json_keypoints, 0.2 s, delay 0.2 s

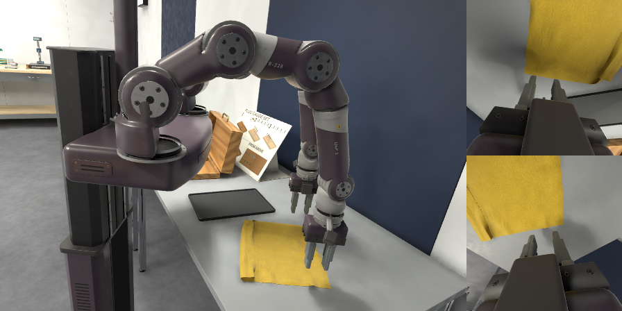R 457 -103 76, -1 0 -100, 100 0 -1, 34. L 460 164 78, 0 0 -100, -100 1 0, 34. Base. Camera 225 -722 562, -1 94 -34, 99 4 9
{"right": {"points": [457.9, -102.0, 196.5, 429.9, -102.5, 76.7, 484.0, -102.5, 76.3]}, "left": {"points": [459.9, 163.9, 197.8, 432.8, 164.0, 77.8, 486.4, 163.6, 77.7]}, "base": [0.0, 0.0, 0.000]}

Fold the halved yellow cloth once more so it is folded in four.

{"right": {"points": [500.9, -93.8, 183.6, 468.2, -94.1, 65.0, 522.3, -93.7, 62.5]}, "left": {"points": [501.0, 173.3, 184.7, 469.4, 173.4, 65.9, 522.9, 173.1, 63.7]}, "base": [0.0, -0.1, 0.000]}
